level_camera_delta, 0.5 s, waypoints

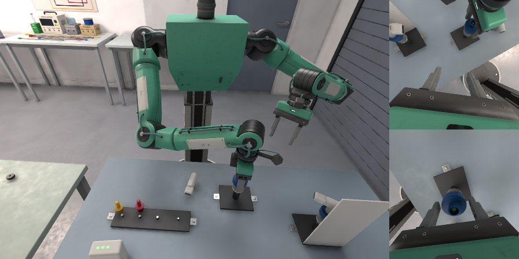R 174 561 427, 0 100 0, -21 0 -98, 66. L 323 444 527, -23 94 -26, -75 0 66, 60. Camera 676, 1 62 79, 100 -2 0

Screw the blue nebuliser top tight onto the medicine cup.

R502497500499387500500 L500500500
